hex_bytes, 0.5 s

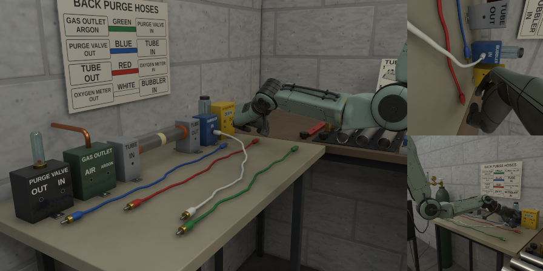R 175 304 1222, 42 62 66, -84 0 54, 10, tips 22 36 129, 23 77 130, 8 53 89, -13 48 80. Base. Camera 1207, 0 25 97, 100 1 0

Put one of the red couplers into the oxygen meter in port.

9227E78FD8207E782BE9D800800800800800800800800800800800800800800800
